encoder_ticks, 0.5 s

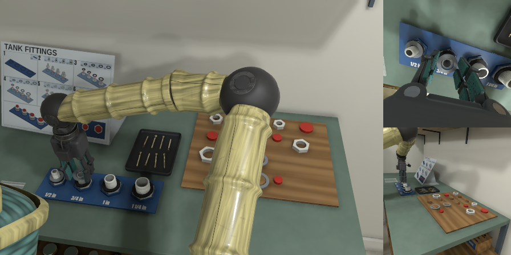R joints 118 11 71 106 -66 -72 87, 598 167 73, 0 0 -100, -1 -100 0, 43. Torso joints 510. Base. Camera -39 -262 869, 73 11 -67, 14 -99 -1
3391,2178,2860,3253,1297,1232,3035,43,510,0,0,2048

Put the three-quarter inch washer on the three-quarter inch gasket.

3387,2175,2851,3257,1290,1243,3039,38,510,0,0,2048
